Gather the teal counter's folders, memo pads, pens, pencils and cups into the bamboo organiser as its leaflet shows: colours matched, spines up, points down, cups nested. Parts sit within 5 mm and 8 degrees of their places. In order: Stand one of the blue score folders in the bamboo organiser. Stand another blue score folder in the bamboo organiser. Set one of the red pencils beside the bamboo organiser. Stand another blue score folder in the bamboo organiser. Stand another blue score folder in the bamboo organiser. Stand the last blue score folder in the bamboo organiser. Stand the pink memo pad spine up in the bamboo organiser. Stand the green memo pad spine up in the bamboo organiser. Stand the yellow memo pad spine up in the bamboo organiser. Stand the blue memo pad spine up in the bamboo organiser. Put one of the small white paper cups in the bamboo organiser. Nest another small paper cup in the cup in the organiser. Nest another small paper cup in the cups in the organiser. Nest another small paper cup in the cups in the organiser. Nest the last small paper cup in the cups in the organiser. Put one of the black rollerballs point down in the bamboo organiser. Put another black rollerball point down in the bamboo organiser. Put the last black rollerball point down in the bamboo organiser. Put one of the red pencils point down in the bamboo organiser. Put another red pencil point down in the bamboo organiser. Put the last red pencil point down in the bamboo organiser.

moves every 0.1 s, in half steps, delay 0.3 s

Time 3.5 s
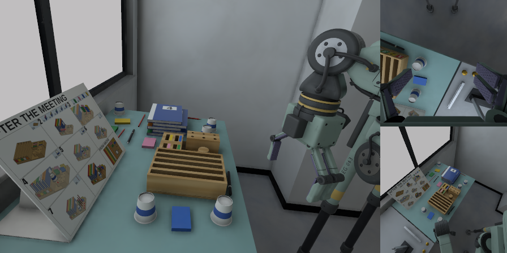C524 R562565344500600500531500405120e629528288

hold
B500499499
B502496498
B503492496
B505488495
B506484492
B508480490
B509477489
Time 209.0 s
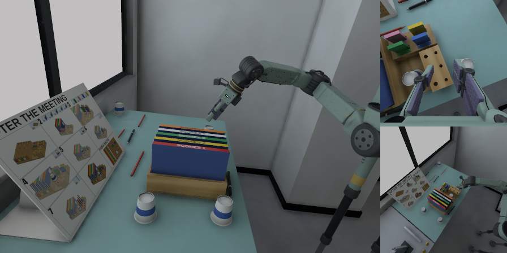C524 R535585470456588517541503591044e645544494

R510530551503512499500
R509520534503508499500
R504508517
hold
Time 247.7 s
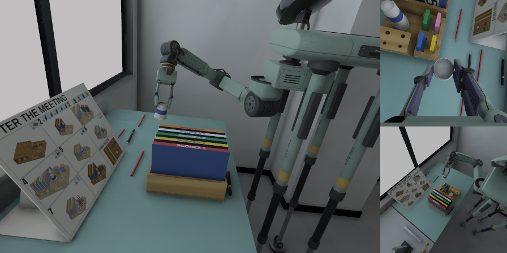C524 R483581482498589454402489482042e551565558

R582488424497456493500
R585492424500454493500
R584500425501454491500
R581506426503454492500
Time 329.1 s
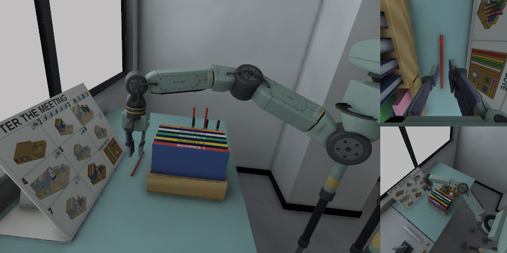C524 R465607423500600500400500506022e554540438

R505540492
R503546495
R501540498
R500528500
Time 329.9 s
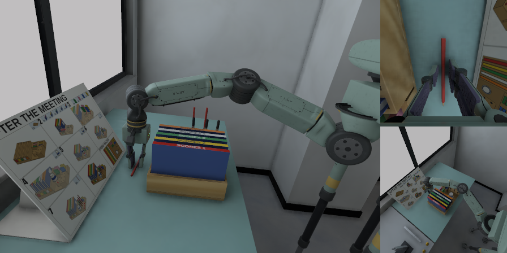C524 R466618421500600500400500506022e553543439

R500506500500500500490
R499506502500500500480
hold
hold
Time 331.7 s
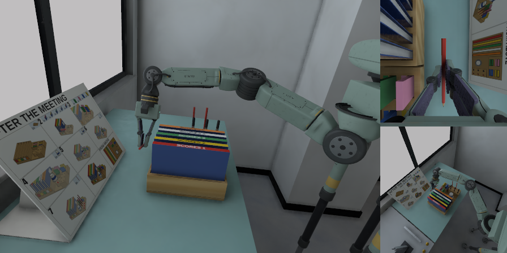C524 R471602435493593463400494504007e564544456

R550438577466504519500e568510558
R552438574466506516500
R559440571466506512500
R566444568464506508500
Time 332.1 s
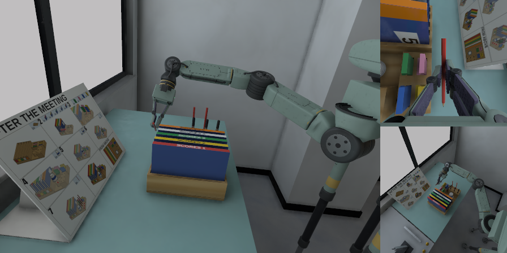C524 R479589452481578441402482508007e578548471

R571450560463508505500
R579454558460508503500
R589462550461508501500
R594472542462506500500e585528531
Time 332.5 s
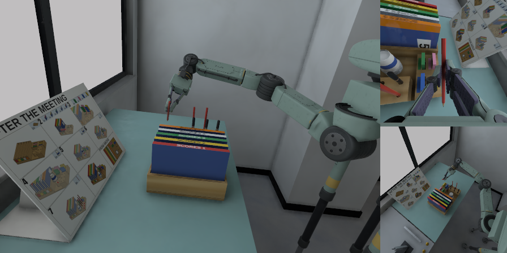C524 R492577467471559425405477519007e592551481

R603486533463502498500
R606498523464498496500
R605512510466498495500
R602520497466496495500e589554510
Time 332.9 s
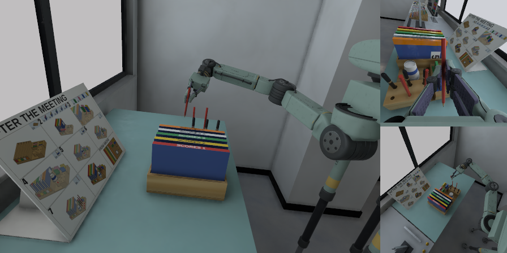C524 R511569477465536414406482530007e610557488

R591528477467494496500e584558502
R571532463469492497500e569556497
R545530460473494497500
R522520466482496498500
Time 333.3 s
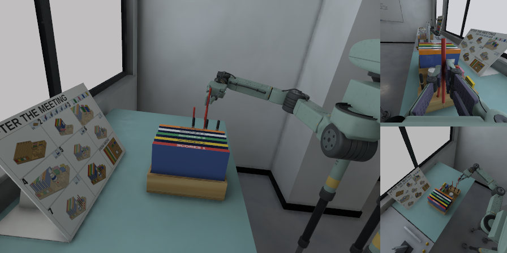C524 R533571479467515407406493533007e630567492

R506512480492496497500
R500506493
hold
hold
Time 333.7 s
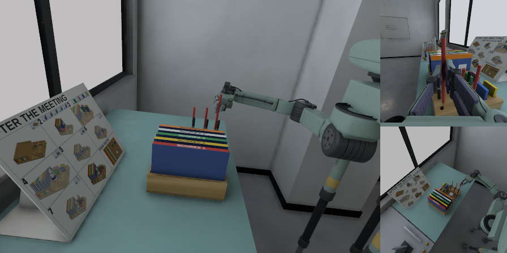C524 R541576471470500405405499530007e641577491

hold
hold
R499500502
hold
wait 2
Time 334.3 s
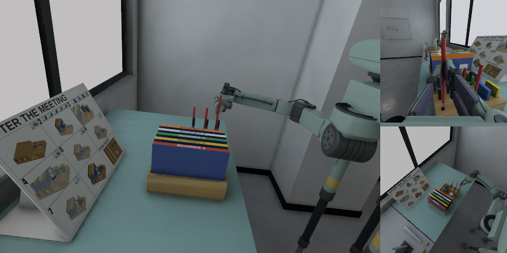C524 R541577471470500404404500530007e641578491

R501510498
R503520499
R503530499
R500536500
R500544500e499518497
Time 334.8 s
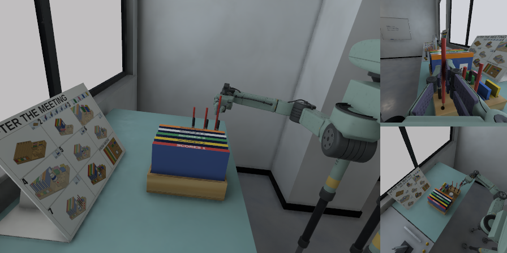C524 R541578471470500404404500530007e641578491

R500548500e499518497
R500540500e499516497
R500532500500500500510e499514497
R500516500
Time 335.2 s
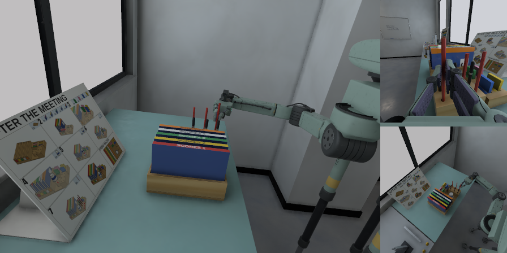C524 R541586471470500404404500530007e641582490

hold
hold
hold
hold
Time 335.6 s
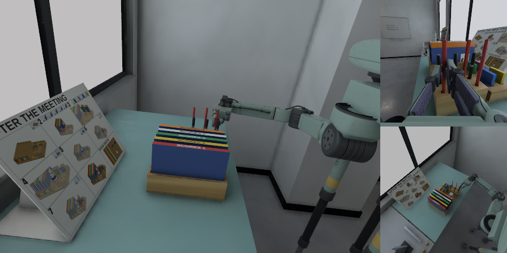C524 R541591471470500405405500530015e641585490

R506498516
R511492535
R517480556
R522468566500500500540
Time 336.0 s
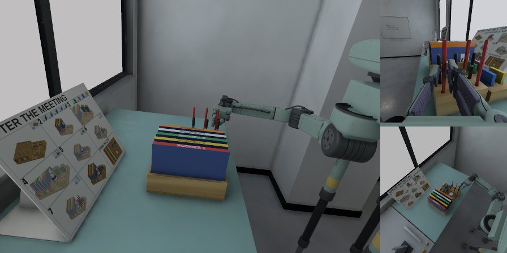C524 R541591471470500404404500530017e641585490

R524456577500500500540e477466507
R526446586500500500540e467460507
R525446583500500500540e462464504
R523454572499500502540e457466504
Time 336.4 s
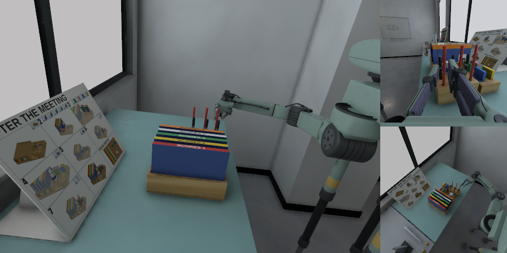C524 R546587484470500405405500530021e639583491

R513472542499500502540e473454502
R505488515500500500540e486462503
R501496503500500500540
R500500500500500500540
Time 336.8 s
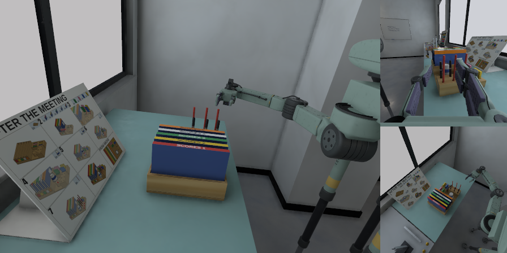C524 R551576500469500405405499531055e631575492

R500500500500500500540
R500500500500500500534
R500502500
hold
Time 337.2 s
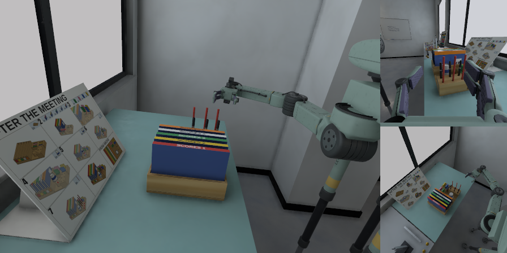C524 R551575501469500405405499531090e630570492

hold
hold
hold
hold
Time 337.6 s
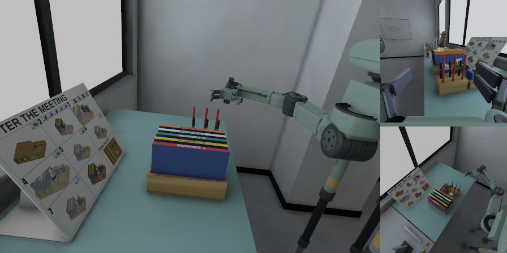C524 R551576501469500405405499531120e630570492

hold
hold
hold
hold
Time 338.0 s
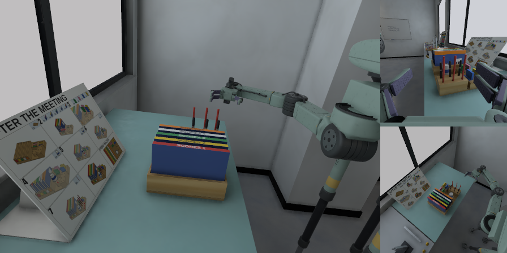C524 R551576501469500405405499531120e630570492

hold
hold
hold
